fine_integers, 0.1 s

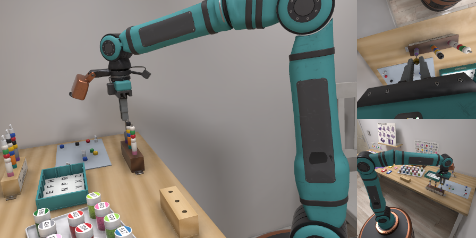R 335 -539 140, 0 0 -100, 32 95 0, 16. Base. Camera 796 363 379, -58 -77 -25, -79 62 -6
33535,-53885,13952,-5118,-30954,44,1579,0,0,0

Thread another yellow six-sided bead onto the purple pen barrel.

33524,-53959,13297,-5118,-30956,50,0,8,-2,0
